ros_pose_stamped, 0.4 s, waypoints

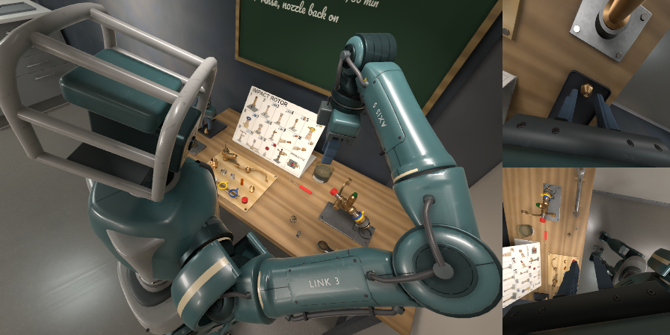R 358 -160 505, 1 0 -100, -80 -60 0, 28. L 467 593 54, 0 -1 -100, -50 86 0, 32. Base. Camera -25 -334 850, 46 50 -73, 78 -62 7
right_pose: {position: {x: 0.3582, y: -0.1599, z: 0.5047}, orientation: {x: -0.893, y: 0.450, z: -0.004, w: 0.000}}
right_gripper: {position: 0.0278}
left_pose: {position: {x: 0.4666, y: 0.5929, z: 0.0537}, orientation: {x: 0.261, y: -0.965, z: 0.003, w: 0.001}}
left_gripper: {position: 0.0324}
base: {forward: 0.0000, left: 0.0000, turn_left: 0.000}

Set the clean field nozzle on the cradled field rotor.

right_pose: {position: {x: 0.3581, y: -0.1600, z: 0.5047}, orientation: {x: -0.893, y: 0.450, z: -0.004, w: 0.000}}
left_pose: {position: {x: 0.4664, y: 0.5923, z: 0.0205}, orientation: {x: 0.300, y: -0.954, z: 0.001, w: 0.001}}
